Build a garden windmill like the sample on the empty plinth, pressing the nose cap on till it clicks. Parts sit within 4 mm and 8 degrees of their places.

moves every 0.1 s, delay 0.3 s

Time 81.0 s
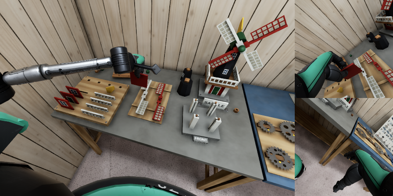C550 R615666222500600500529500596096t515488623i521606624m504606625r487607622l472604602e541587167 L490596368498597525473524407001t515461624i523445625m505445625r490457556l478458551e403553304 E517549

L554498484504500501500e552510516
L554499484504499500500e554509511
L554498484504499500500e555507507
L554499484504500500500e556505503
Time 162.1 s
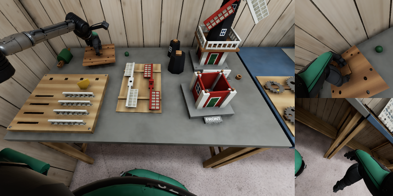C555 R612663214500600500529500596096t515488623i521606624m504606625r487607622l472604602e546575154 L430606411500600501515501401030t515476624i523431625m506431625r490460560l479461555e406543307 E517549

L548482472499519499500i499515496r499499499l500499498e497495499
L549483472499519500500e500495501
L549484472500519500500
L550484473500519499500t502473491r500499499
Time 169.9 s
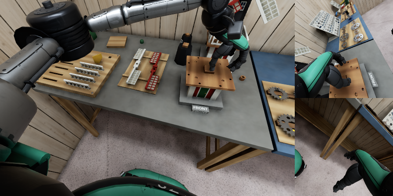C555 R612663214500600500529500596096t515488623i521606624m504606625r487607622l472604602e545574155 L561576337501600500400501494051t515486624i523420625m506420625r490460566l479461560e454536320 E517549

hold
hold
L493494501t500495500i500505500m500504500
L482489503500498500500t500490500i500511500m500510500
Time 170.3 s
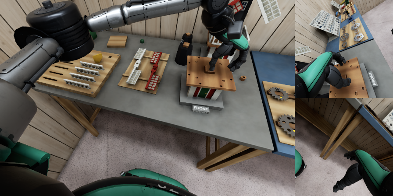C555 R612663214500600500529500596096t515488623i521606624m504606625r487607622l472604602e546574154 L561576337501600500400501493051t515486624i523420625m506420625r490460566l479461560e455536319 E517549

L468489505500495500500t500488500i500512500m500511500
L457493505500492500500t500489500i500511500m500511500
L449497506500489500500t500495500i500505500m500504500
L446501507500488500500t500498500i500503500m500504500e446497492
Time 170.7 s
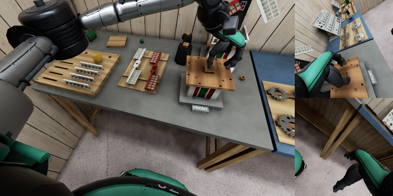C555 R612663214500600500529500596096t515488623i521606624m504606625r487607622l472604602e545574154 L556573337501600500400501492038t515480624i524427625m506427625r490460566l479461560e451535320 E517549

L444504507499487500500t500501500m500501500e447497488
L444505507499486501500t501493498i500505499m500504499r500500499l500500499e448499484
L444506507500486501500t500499500i500501500m500501500r500501500e450501480
L445507508500487501500t501495499i500503499m500502499r500500499e453501477
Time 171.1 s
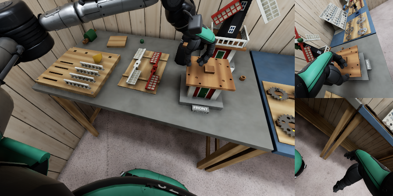C555 R612663214500600500529500596096t515488623i521606624m504606625r487607622l472604602e546574154 L538572340502600501402502478023t515473624i524435625m506434625r490460566l479461560e431534318 E517549

L445508507499487500500t501488497i499506498m500506498r500500498l501500498e457501474
L445510507499486501500t500499500i500499500m500501500r500500501l501500500e458501471
L445510507500486501500t499504501i500496501m500498501r500500501l500500501e462500469
L445510507500487501500e464500466
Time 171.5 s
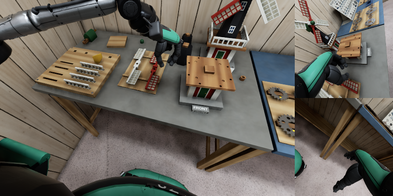C555 R612663214500600500529500596096t515488623i521606624m504606625r487607622l472604602e546574154 L514574343502600501409502459018t515470624i524438625m506437625r490460566l478461559e410534310 E517549

L445510507500487500500t500504501
L446511508500487500500
L446512507500487500500
L446512507500486501500
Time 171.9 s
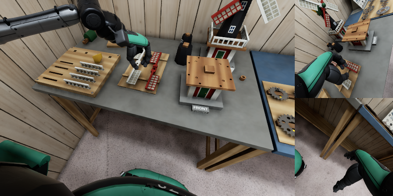C555 R612663214500600500529500596096t515488623i521606624m504606625r487607622l472604602e546574154 L491579346501600501419502442017t515469624i523436625m506437625r490460566l479461559e393535297 E517549

L446513507500486501500
L446513507500487500500
L446514507500487500500
L446515507500486500500
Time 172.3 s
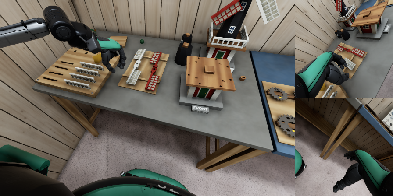C555 R612663214500600500529500596096t515488623i521606624m504606625r487607622l472604602e546575154 L468584349501600502432502427019t515471624i523436625m506437625r490460566l478461560e382534281 E517549

L447516507500486501500e493498476
L447518507500487501500e494500477
L449519508500487500500
L450520507500487500500
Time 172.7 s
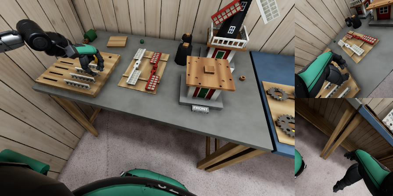C555 R612663214500600500529500596096t515488623i521606624m504606625r487607622l472604602e546575154 L442591352501600502450503414019t515471624i523436625m506437625r490460566l478461560e376531267 E517549

L456523505500490500500
L465524504500493501500
L478523503500496501500
L490519502
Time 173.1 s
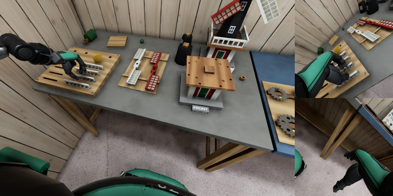C555 R612663214500600500529500596096t515488623i521606624m504606625r487607622l472604602e546575154 L423598355501600502465502406019t515471624i523436625m506437625r490460566l478461560e374531259 E517549

L496511501
L499504500
hold
hold
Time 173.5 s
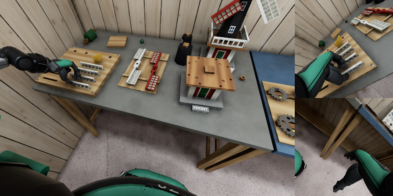C555 R612663214500600500529500596096t515488623i521606624m504606625r487607622l472604602e546575154 L412607356500600502471502404019t515471624i523436625m506437625r490460566l478461560e374530259 E517549

L500504501
L500508501t500498500i500502500m500502500
Lt500496500i500504500m500504500
Lt500496500i500504500
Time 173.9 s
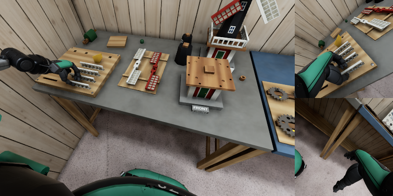C555 R612663214500600500529500596096t515488623i521606624m504606625r487607622l472604602e546575154 L412609356500600502471502404019t515471624i523436625m506437625r490460566l478461560e374530259 E517549

Lt500496500i500505500m500504500
Lt500496500i500505500m500504500
Li500505500m500504500
Lt500496500i500505500m500504500
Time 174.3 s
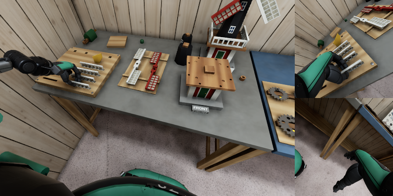C555 R612663214500600500529500596096t515488623i521606624m504606625r487607622l472604602e546575154 L412611356500600502471502404013t515467624i523439625m506440625r490460566l478461560e375531260 E517549

Lt500501500i500502500m500504500
Lt500497499m500500499
L500501500t501492497i499503498m500502498r500500498l501500498
L500499500t501490497r500500497
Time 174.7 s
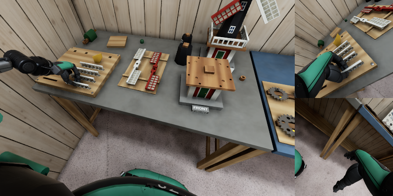C555 R612663214500600500529500596096t515488623i521606624m504606625r487607622l472604602e546575154 L412611357500600502471502404006t515465625i524444626m506444625r490460566l478461560e375531260 E517549

L500492500i499504498m500503499r500500497l501500497
L502484500r500500497
L509479498r500500497l501500498
L518476497r500500497l500500498
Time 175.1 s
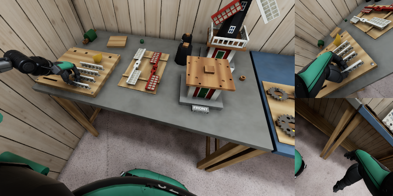C555 R612663214500600500529500596096t515488623i521606624m504606625r487607622l472604602e546575154 L412611356500600502471502404005t515464624i523444625m506444625r490460564l479461558e375531260 E517549

L530476494
L541476492500499499500m499504498r500500497l500500498
L548477492
L550479491500499500500r500499498l500499498
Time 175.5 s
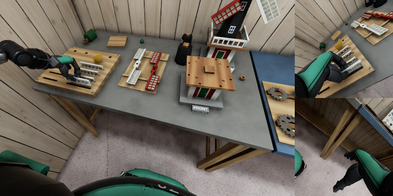C555 R612663214500600500529500596096t515488623i521606624m504606625r487607622l472604602e546575154 L417601356500600503471502404004t515463624i523444625m507444625r490460560l479461555e374530258 E517549

L552481491
L552483491500499500500
L552484491499499500500t500493498m500503499r499499499l500499499
L552484490499499500500
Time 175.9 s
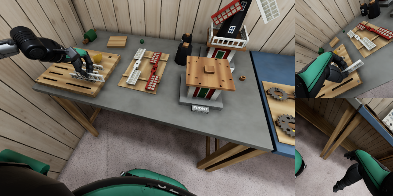C555 R612663214500600500529500596096t515488623i521606624m504606625r487607622l472604602e546575154 L437592352501600503472503404004t515463624i523444625m506444625r491460558l479460553e375530262 E517549

L552485490500499500500
L552485490500499500500r500499499l500499499e523504543
L553486490500499500500
L553486491500499500500
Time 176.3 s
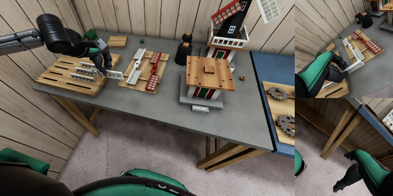C555 R612663214500600500529500596096t515488623i521606624m504606625r487607622l472604602e546575154 L460585348501600502474502403004t515463624i523444625m506444625r490459557l478459552e379533275 E517549

L553488490
L553488490500499500500
L553489490e548498539
L553489490500499500500e552495535
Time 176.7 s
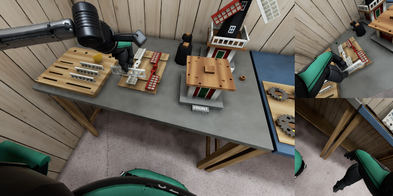C555 R612663214500600500529500596096t515488623i521606624m504606625r487607622l472604602e546574154 L482579343501600502476502403004t515463624i523444625m506444625r490458556l478458551e390535294 E517549

L553490490500499500500e554495530
L554490490500499500500e555496525
L554491490e556496519
L553492490500499499500e555495514
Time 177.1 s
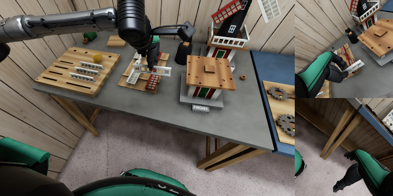C555 R612663214500600500529500596096t515488623i521606624m504606625r487607622l472604602e546574154 L504574339500600501477501403004t515463624i523444625m506444625r490458556l478458551e410534310 E517549

L553493490
L553496490500499500500
L553497490500499500500
L550501490
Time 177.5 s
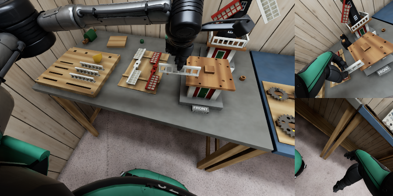C555 R612663214500600500529500596096t515488623i521606624m504606625r487607622l472604602e546574154 L527571335500600501479501402004t515463624i523444625m506444625r490458556l478458551e434532319 E517549

L540506492e540499494
L527511495
L514514498
L505516499
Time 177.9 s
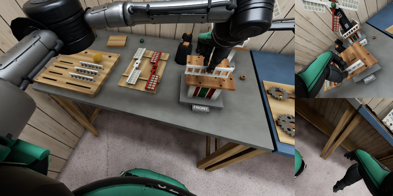C555 R612663214500600500529500596096t515488623i521606624m504606625r487607622l472604602e545574154 L549571330500600500480500402004t515463624i523444625m506444625r490458556l478458551e457531319 E517549

L501509500
hold
hold
L500500500500499500500
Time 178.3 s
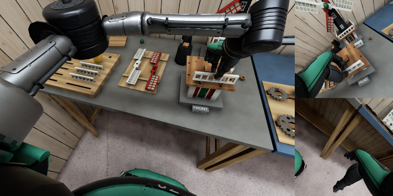C555 R612663214500600500529500596096t515488623i521606624m504606625r487607622l472604602e546575154 L555577330500600500480500402004t515463624i523444625m506444625r490458556l478458551e465533318 E517549

hold
hold
L500500501501500501500
L500501501t501493498m500504498r500499500
L501501500501499502500
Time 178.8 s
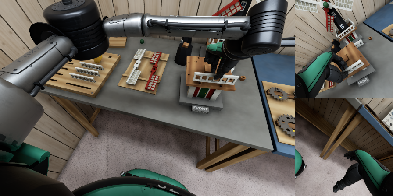C555 R612663214500600500529500596096t515488623i521606624m504606625r487607622l472604602e546575154 L555577330500600500480500402004t515463624i523444625m506444625r490458556l478458551e465534318 E517549

L501501500
L500501500
L500502500
L500503500
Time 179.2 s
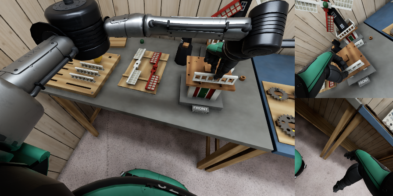C555 R612663214500600500529500596096t515488623i521606624m504606625r487607622l472604602e546575154 L555578330499600501481501402004t515464624i523444625m506444625r490457556l478458551e466534317 E517549

L500504500
L500505500
L500505500
hold
